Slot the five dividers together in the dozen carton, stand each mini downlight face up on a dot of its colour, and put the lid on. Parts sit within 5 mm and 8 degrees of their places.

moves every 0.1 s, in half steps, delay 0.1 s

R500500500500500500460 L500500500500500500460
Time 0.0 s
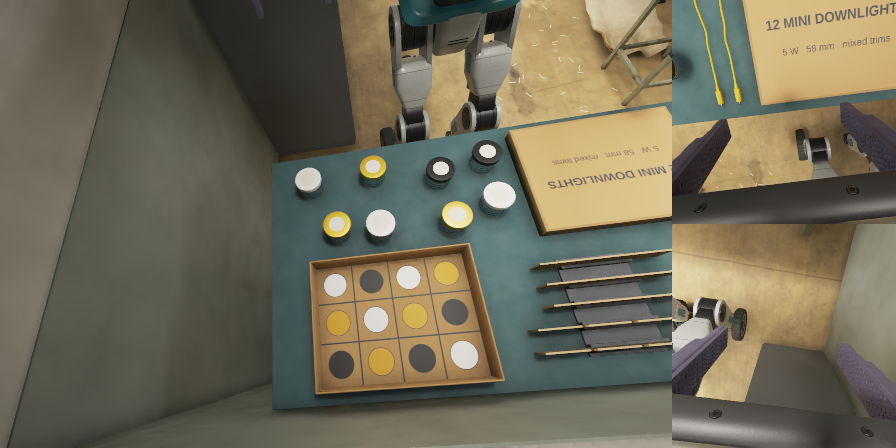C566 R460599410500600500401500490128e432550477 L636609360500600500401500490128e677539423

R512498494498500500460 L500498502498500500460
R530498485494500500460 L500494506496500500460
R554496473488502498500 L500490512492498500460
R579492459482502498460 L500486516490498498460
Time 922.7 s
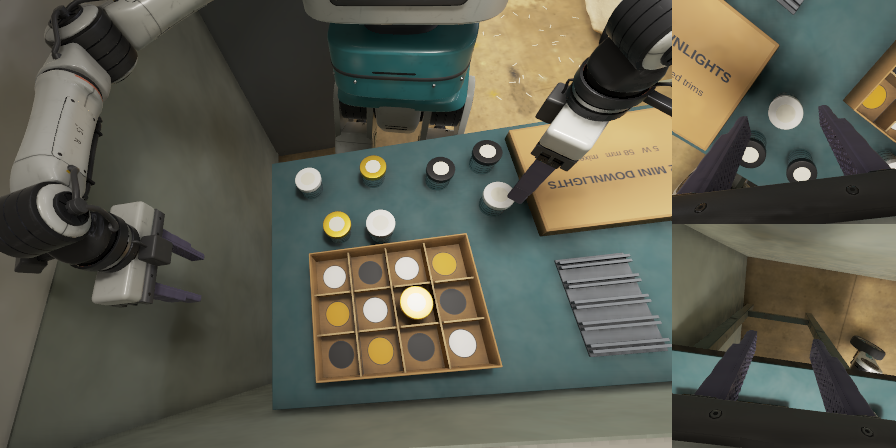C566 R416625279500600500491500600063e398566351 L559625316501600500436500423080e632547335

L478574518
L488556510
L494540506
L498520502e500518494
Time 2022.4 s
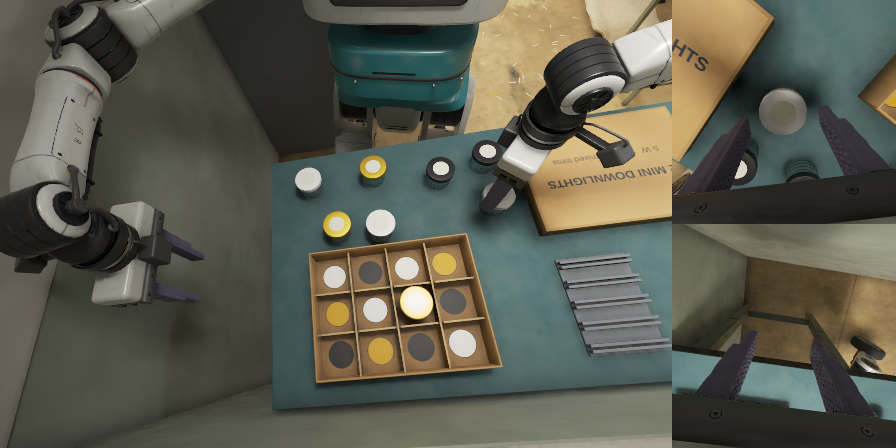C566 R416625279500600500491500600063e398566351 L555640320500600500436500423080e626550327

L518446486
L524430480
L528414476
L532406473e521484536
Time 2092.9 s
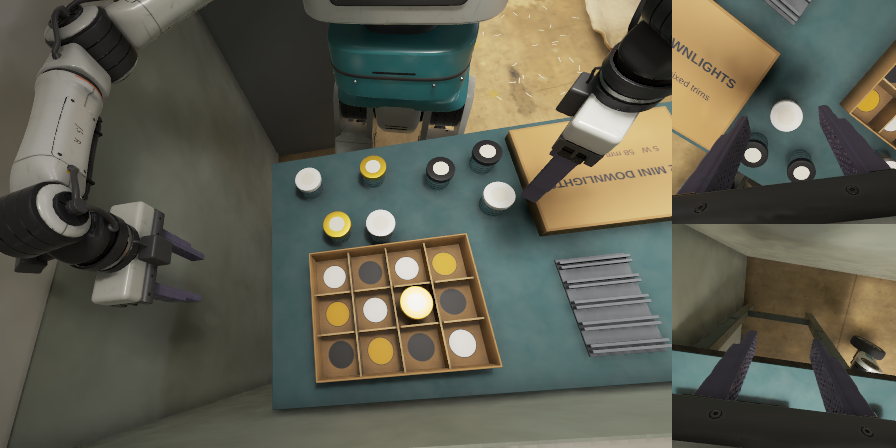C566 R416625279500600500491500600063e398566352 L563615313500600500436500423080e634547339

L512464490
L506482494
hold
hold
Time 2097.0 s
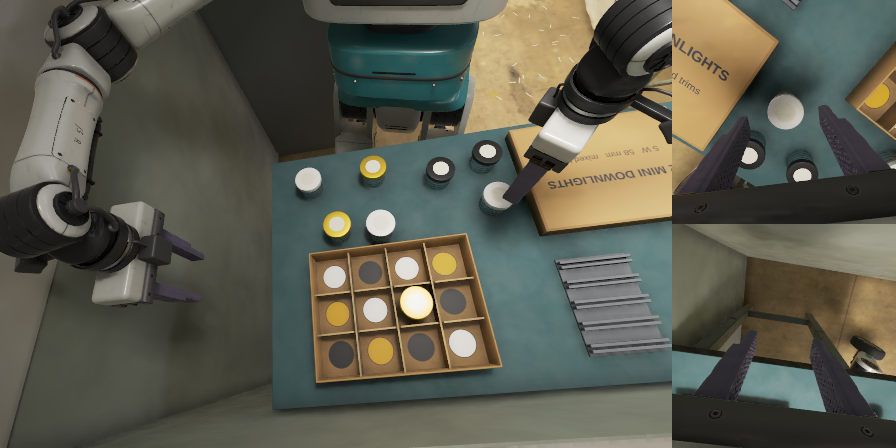C566 R416625279500600500491500600063e398566351 L558627317501600500436501423080e630548333

L488556510e486514478
L494538506e496512488
L498520502e500506496
L500506500
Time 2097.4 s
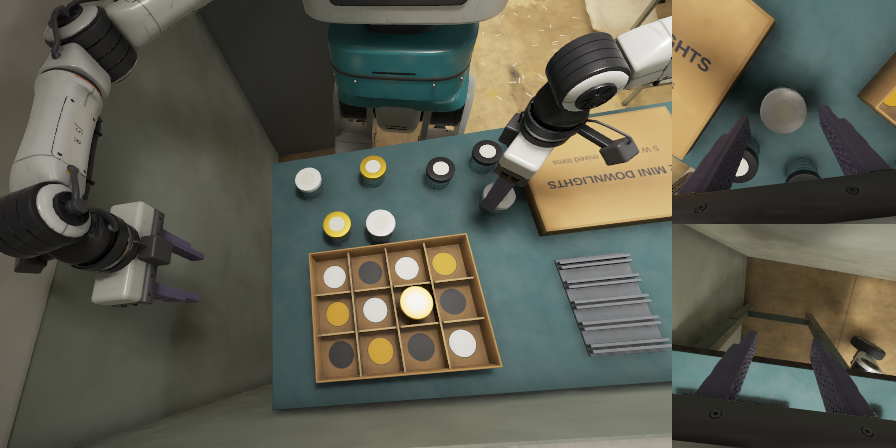C566 R416625279500600500491500600063e398566351 L555640320500600500436500423080e626551327

hold
hold
L504484496
L510466490
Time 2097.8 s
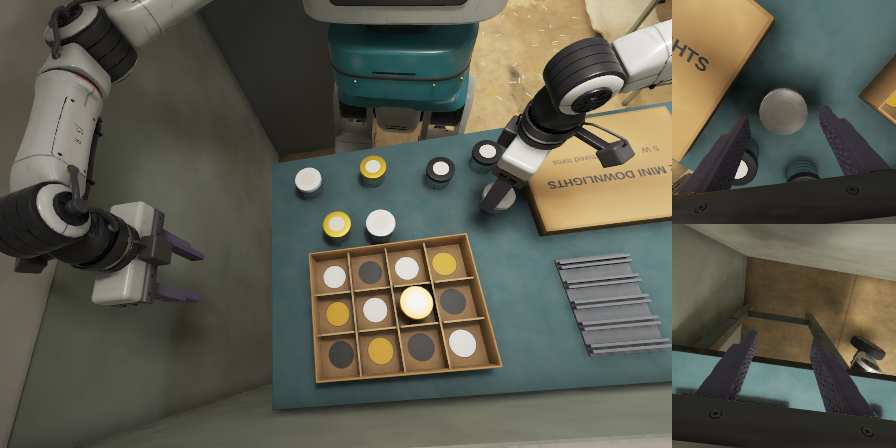C566 R416625279500600500491500600063e398566352 L555641320500600500436500423080e626551327

L518448486
L524430482
L530414475
L532406473500500500500
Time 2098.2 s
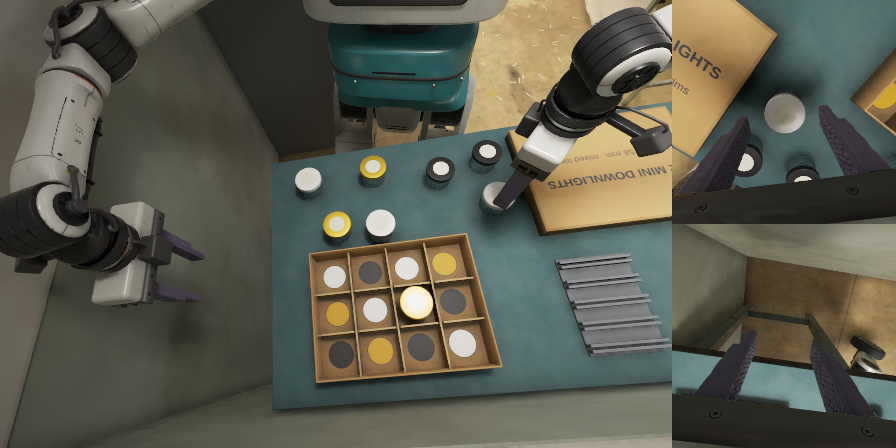C566 R416625279500600500491500600063e398566352 L558630317500600500436500423080e631549333

L530412475e517484530
L526424480
L520444484
L512464490
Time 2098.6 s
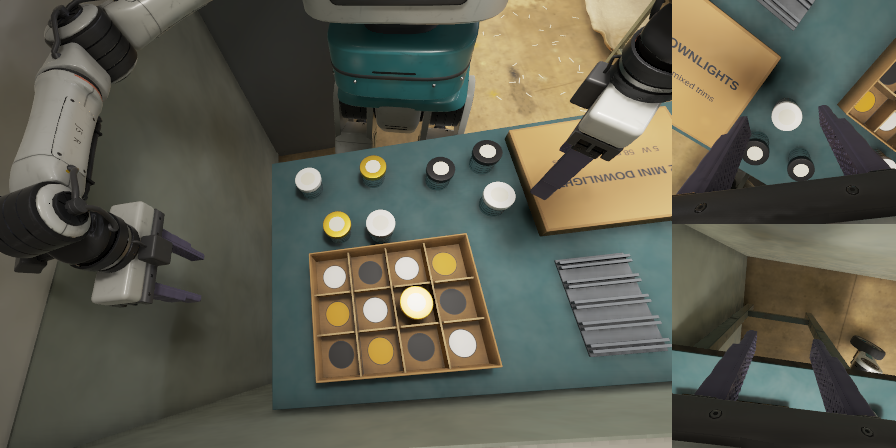C566 R416625279500600500491500600063e398566352 L565611312499600500436499423080e635547340

L506484494
hold
L500500500
hold
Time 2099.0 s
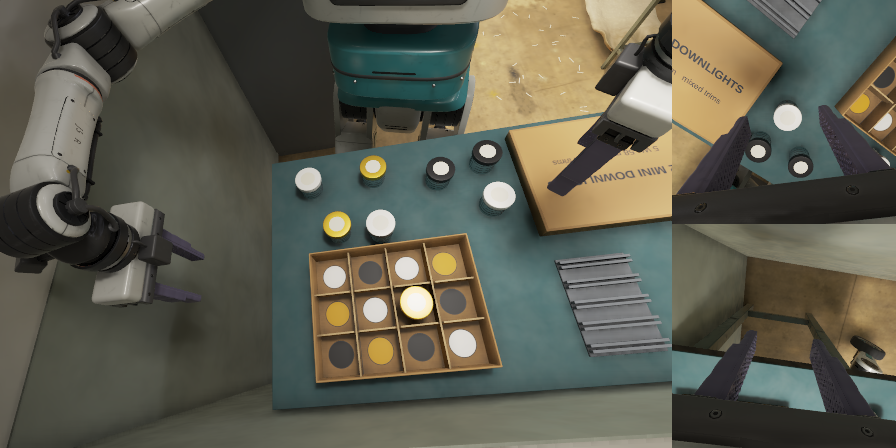C566 R416625279500600500491500600063e398566352 L566606310500600500436500423080e635546340

L498502500
L494514504
L486532510
L478554518
L470570525
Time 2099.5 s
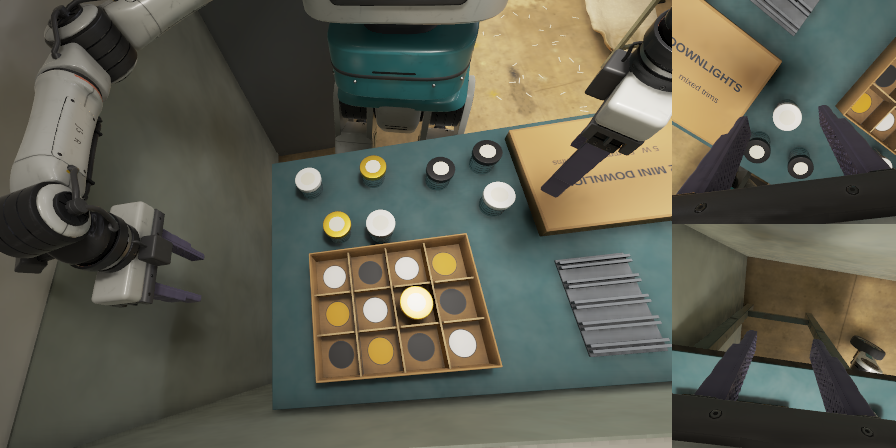C566 R416625279500600500491500600063e398566352 L565609311500600500436500423080e635547339

L466584529e484502474
L467592531
L470586525
L478574518
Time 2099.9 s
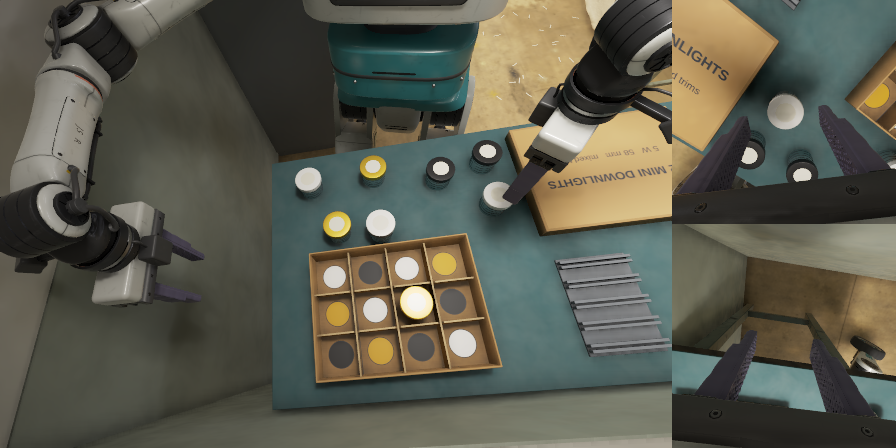C566 R416625279500600500491500600063e398566351 L558627317500600500436500423080e630548333

L488556510
L494538504
L498518500
L500506500
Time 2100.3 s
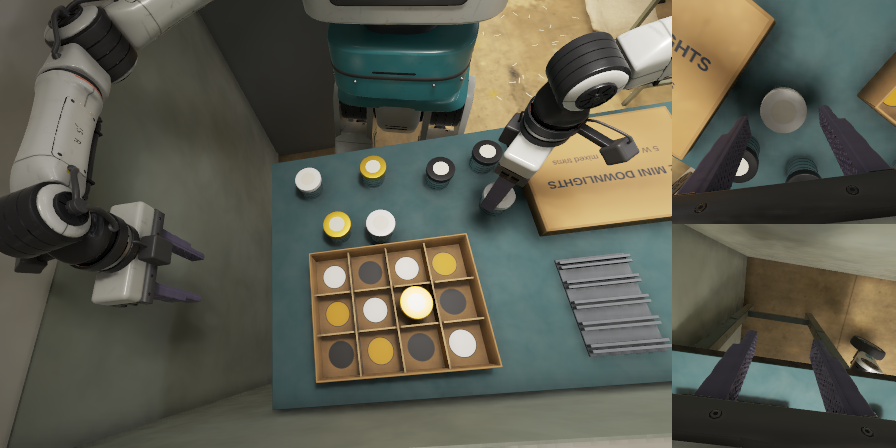C566 R416625279500600500491500600063e398566351 L555640320500600500436500423080e626551327

hold
hold
L506484496e506490510
L512466490
